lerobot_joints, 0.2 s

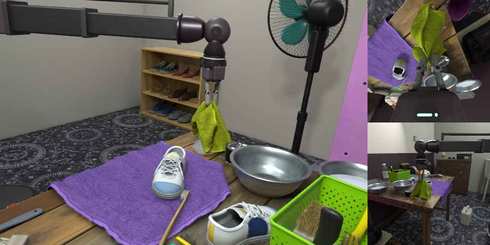R joints 14 212 239 0 -90 62, 955 -220 147, 0 0 -100, 97 25 0, 7. Torso joints 534. Camera 802 -1044 368, 9 94 -33, 100 -7 6
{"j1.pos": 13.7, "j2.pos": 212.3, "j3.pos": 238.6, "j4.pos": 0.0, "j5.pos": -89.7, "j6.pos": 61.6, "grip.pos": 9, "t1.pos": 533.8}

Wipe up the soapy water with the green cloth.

{"j1.pos": 13.7, "j2.pos": 212.3, "j3.pos": 238.5, "j4.pos": 0.0, "j5.pos": -89.7, "j6.pos": 61.6, "grip.pos": 9, "t1.pos": 505.7}
